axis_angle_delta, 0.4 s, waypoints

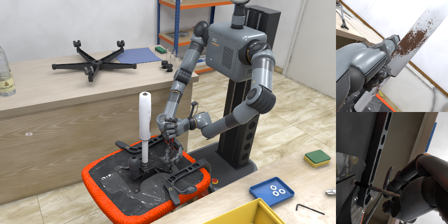R 561 216 686, 71 55 -43, -61 79 1, 3, tips 17 36 123, 24 57 125, 6 56 124, -13 56 121. L 562 121 840, 77 -63 -13, -64 -75 -17, 0, tips 67 -95 79, 25 -51 75, 6 -52 81, -14 -61 94. Camera 1092 1025 1584, -45 -71 -54, -86 52 3

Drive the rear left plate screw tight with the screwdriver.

right position: 0.0 0.0 0.0; gripper: 0.3; thumb: 0.0 0.0 0.0; index: 0.0 0.0 0.0; middle: 0.0 0.0 0.0; ring: 0.0 -0.1 0.0
left position: 0.9 2.8 0.9; rotation: -1.00 -0.01 -0.04 7.3; thumb: -0.3 -0.1 0.0; index: 0.0 0.1 -0.1; middle: 0.0 0.0 -0.2; ring: 0.0 0.4 -0.6
